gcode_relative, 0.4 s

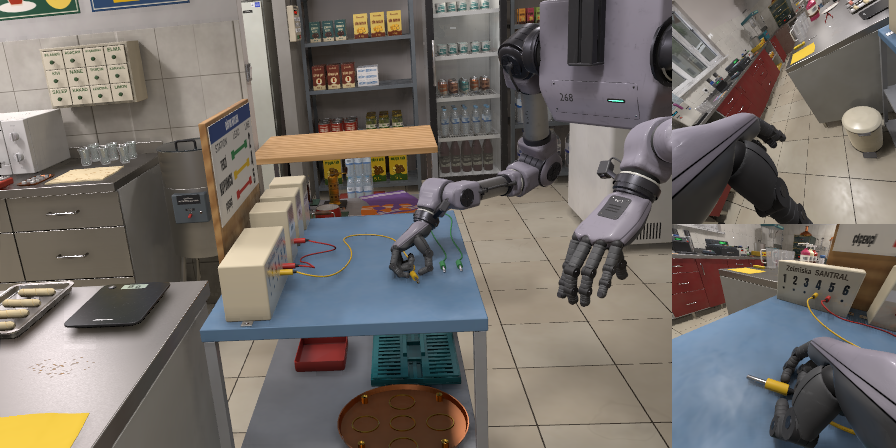R 349 -274 -3, 13 46 -88, 92 -38 -6, 11, tips 16 28 108, 22 65 109, 5 43 74, -11 40 66, -27 37 59. L 412 290 186, 0 0 -100, -100 0 0, 96, tips 15 12 123, 26 -105 124, 5 -106 125, -16 -106 122, -40 -102 103. Base. Camera 1168 897 596, -45 -84 -30, -87 49 -9

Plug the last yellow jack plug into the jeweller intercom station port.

T1 G91 G1 X0.0 Y0.0 Z0.0 A0.0 B0.0 C0.0 S3.9
T1 M100 (thumb) -0.3 4.0 -0.2
T1 M100 (index) -1.3 -5.0 0.0
